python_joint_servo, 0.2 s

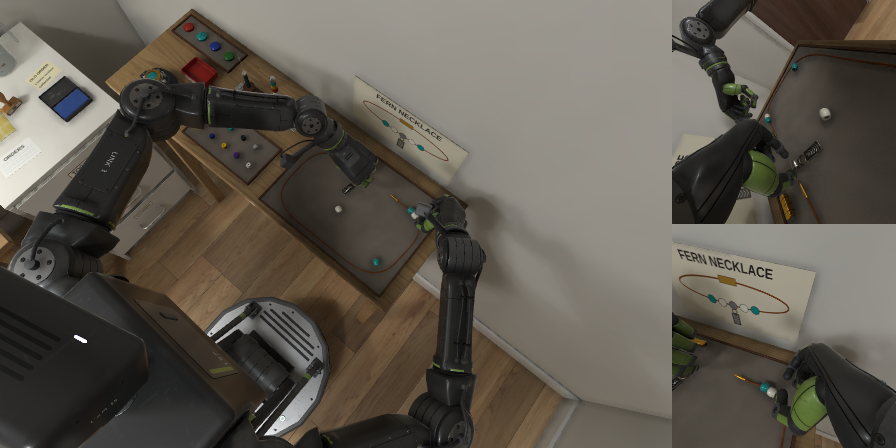R joints 52 37 -47 88 58 -62 46, 595 -143 943, -6 47 -88, 100 0 -6, 6, tips 18 32 106, 18 62 108, 6 43 74, -10 40 66, -21 39 59. L joints 88 27 -101 74 117 -42 -71, 580 34 933, 34 -5 -94, 14 99 0, 9, tips 15 -30 124, 15 -64 126, 7 -44 72, -10 -40 64, -22 -40 57. Torso joints 444. Base. Camera 244 -186 1795, 23 20 -95, 65 -76 -1
right.servo_j([0.911, 0.651, -0.821, 1.537, 1.014, -1.084, 0.800])
right.gripper.move(0.006)
right.move_thumb(0.018, 0.032, 0.106)
right.move_index(0.018, 0.062, 0.108)
right.move_middle(0.006, 0.043, 0.074)
right.move_ring(-0.010, 0.040, 0.066)
right.move_little(-0.021, 0.039, 0.059)
left.servo_j([1.530, 0.464, -1.770, 1.297, 2.039, -0.731, -1.233])
left.gripper.move(0.009)
left.move_thumb(0.015, -0.030, 0.124)
left.move_index(0.015, -0.064, 0.126)
left.move_middle(0.007, -0.044, 0.072)
left.move_ring(-0.010, -0.040, 0.064)
left.move_little(-0.022, -0.040, 0.057)
torso.move(0.444)
base.move(0.000, 0.000, 0.000)

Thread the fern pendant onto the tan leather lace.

right.servo_j([0.917, 0.653, -0.822, 1.540, 1.017, -1.089, 0.803])
right.move_little(-0.021, 0.039, 0.060)
left.servo_j([1.564, 0.471, -1.768, 1.314, 2.046, -0.752, -1.211])
left.move_middle(0.007, -0.043, 0.074)
left.move_ring(-0.010, -0.040, 0.065)
left.move_little(-0.022, -0.041, 0.058)
torso.move(0.441)
